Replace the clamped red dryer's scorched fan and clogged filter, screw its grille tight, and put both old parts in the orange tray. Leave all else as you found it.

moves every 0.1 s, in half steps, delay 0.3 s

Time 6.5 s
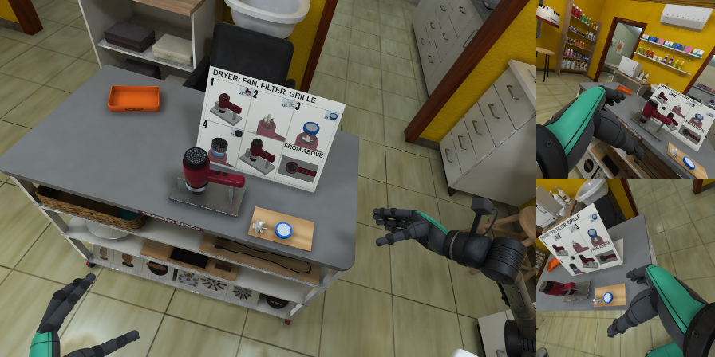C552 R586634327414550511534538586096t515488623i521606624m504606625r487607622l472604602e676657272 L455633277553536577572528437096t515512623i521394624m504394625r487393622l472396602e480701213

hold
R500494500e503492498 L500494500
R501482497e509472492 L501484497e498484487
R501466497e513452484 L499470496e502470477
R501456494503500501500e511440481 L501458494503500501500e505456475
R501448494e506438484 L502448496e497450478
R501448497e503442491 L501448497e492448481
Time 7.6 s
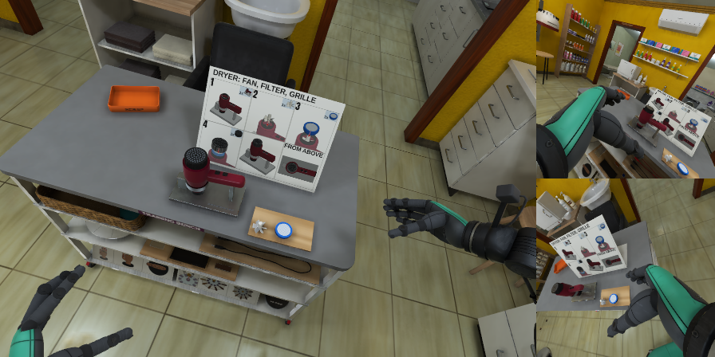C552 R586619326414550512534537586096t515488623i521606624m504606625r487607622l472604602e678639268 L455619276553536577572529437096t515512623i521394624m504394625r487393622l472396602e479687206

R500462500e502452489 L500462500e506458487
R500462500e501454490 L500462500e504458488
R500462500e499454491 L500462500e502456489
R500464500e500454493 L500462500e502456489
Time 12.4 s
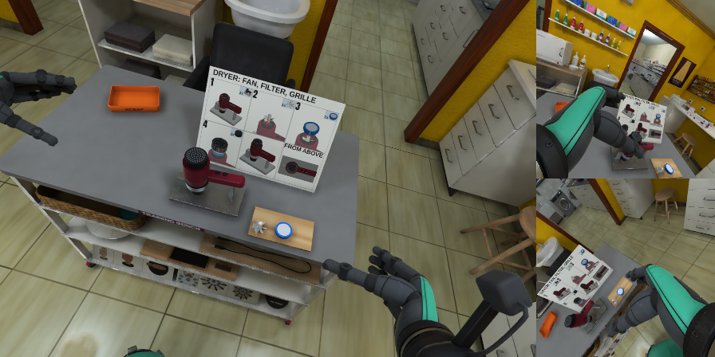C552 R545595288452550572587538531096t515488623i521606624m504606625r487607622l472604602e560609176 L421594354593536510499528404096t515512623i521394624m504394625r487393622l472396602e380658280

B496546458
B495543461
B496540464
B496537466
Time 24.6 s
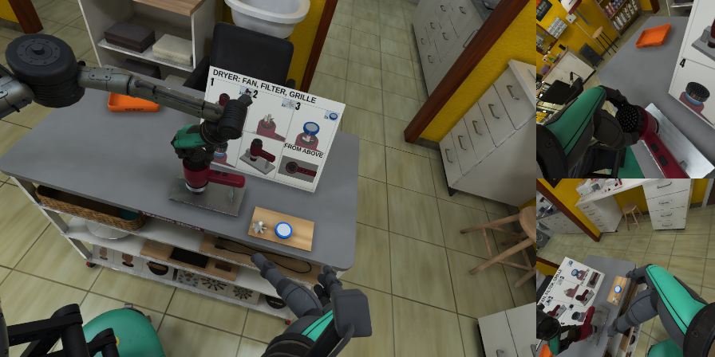C552 R525595285476550583592538503096t515488623i521606624m504606625r487607622l472604602e502609173 L475647375501600501592499461051t516487624i524421625m506421625r490457556l478458551e415586362

L501500497498504501500t500496500i500503500m500503500e503490498
L501502497499508503500t500501500i500499500m500499500
L501500497499514503500t500501500i499498500m500499500
L502500499498538501500t499501500i499498500m500498500
L500500500500564500500t499502500i499498500m500498500
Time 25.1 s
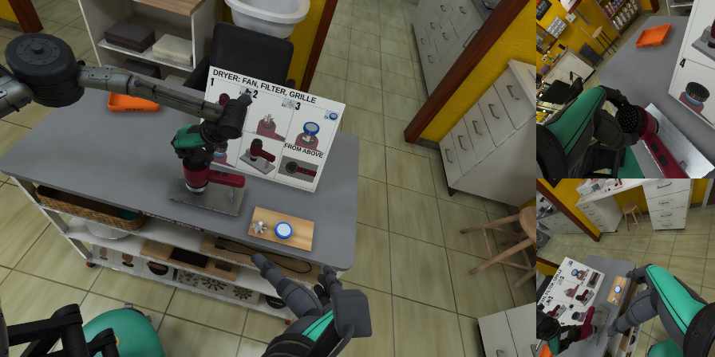C552 R525595285476550583592538503096t515488623i521606624m504606625r487607622l472604602e502609173 L475647375501600500592499460053t516488624i525420625m506420625r490457556l478458551e416585362

L498500501500586500500t499505500i500496500m500495500r500501502l500501501
L498498501500600500500t500503500i500496500r500500504l501502505e439478524
L498498501500606500500t500501500m500498500r500501504l500501503
L498498501500608500500i500501500r500503504l501502504e416486525
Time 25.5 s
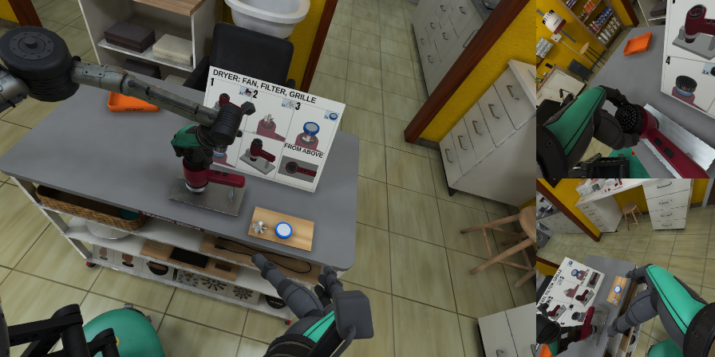C552 R525595285476550583592539503096t515488623i521606624m504606625r487607622l472604602e502609173 L475647375500600500566500425060t516491624i524415625m506416626r490457556l478458551e409583365

L498500501500608500500r500503504l501502503
L499500498497608499500t499500500r500502504
L500500500497608499500r500500502l500500502e396512514
L498498501499608498500r500500502
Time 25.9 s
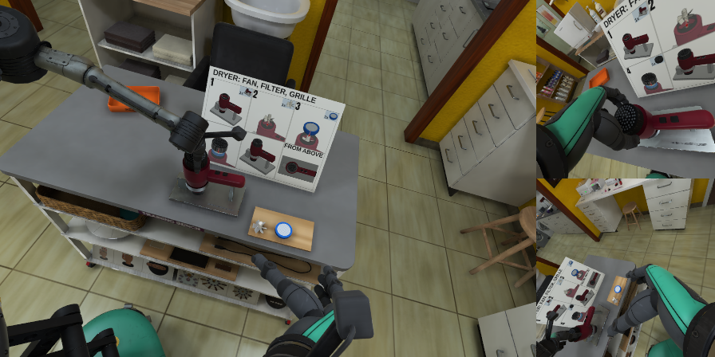C552 R525595284476550583592539503096t515488623i521606624m504606625r487607622l472604602e502609173 L475647375500600500503500400063t516492624i524414625m506414625r490459561l478461556e392580370

L498498501499606498500l500500501
L498500501499600498500r500500502l500500501
L499500503499592498500e459510496
L501500504497586499500
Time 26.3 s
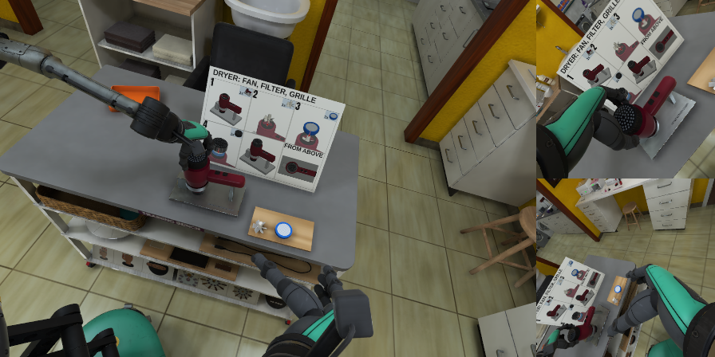C552 R525595285476550583592539503096t515488623i521606624m504606625r487607622l472604602e502609173 L475647375499600500424499435063t515492624i524415625m506414626r490460565l479461558e373584371

L502498503496580498500
L499502503496580498500
L499498503499580498500
L501498502497586499500e539524505
